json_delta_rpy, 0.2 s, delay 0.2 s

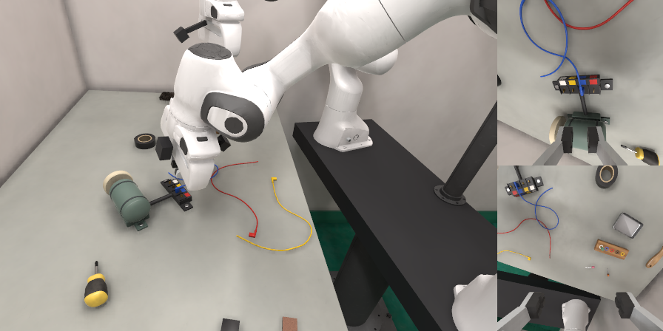R 520 -282 260, 2 3 -100, 24 -97 -3, 80. L 640 -35 104, 24 -17 -95, -26 94 -24, 16. Camera 633 508 514, -22 -77 -60, -97 22 8

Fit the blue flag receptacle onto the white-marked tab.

{"right": {"position": {"x": 0.0, "y": 0.1, "z": 0.0}}, "left": {"position": {"x": -0.3, "y": -0.5, "z": -1.7}, "rotation": {"roll": -0.4, "pitch": 0.0, "yaw": 1.3}}}
